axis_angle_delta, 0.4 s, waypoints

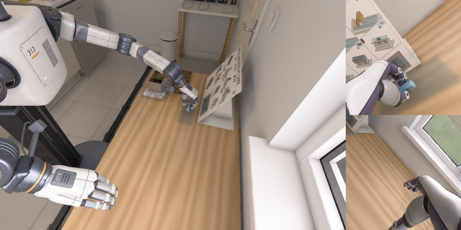R 369 -432 249, 0 0 -100, 100 0 0, 96, tips 15 -12 123, 21 106 124, 4 106 125, -13 107 122, -28 104 102. L 698 85 47, 0 0 -100, -96 27 0, 11, tips 15 -34 124, 24 -60 125, 6 -61 125, -10 -40 61, -21 -40 55. Base. Camera 562 -599 732, 5 67 -74, 100 -4 3

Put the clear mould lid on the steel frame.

right position: 0.0 0.0 0.0
left position: -0.1 0.1 7.9; rotation: -0.47 -0.53 -0.71 0.1; gripper: 0.0; thumb: 0.1 -1.5 -0.5; index: -0.2 0.9 -0.3; middle: -0.1 0.7 -0.3; ring: 0.0 -0.1 -0.4; little: 0.0 0.0 -0.3
